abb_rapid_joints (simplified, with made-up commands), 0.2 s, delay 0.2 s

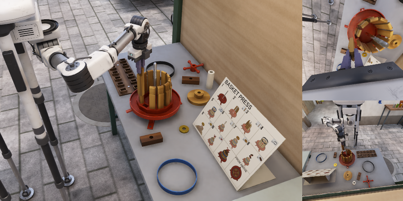R joints 81 98 -77 121 104 -97 -79, 616 -135 1052, 0 1 -100, 86 51 0, 11. Torso joints 685. Base. Camera 292 -1204 1798, 25 72 -64, 94 -34 -1
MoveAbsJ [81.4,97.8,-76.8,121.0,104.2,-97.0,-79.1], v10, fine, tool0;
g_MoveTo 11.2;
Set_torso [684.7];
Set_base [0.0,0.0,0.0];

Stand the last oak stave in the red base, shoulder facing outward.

MoveAbsJ [79.6,93.7,-85.4,121.0,96.0,-91.8,-78.3], v200, fine, tool0;
g_MoveTo 0.3;
